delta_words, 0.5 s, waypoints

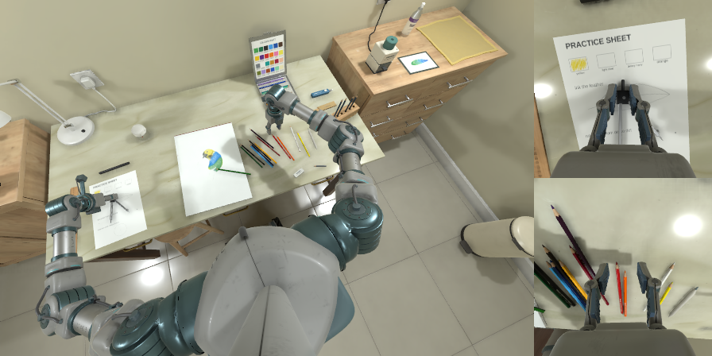R 36 821 576, 1 100 0, 85 0 53, 46. L -688 840 231, -9 91 40, 98 0 22, 21. Base. Camera 860, 0 93 36, 100 0 0

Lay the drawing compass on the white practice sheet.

R up 1 away 1 L down 1 away 1 open 15 B500500500
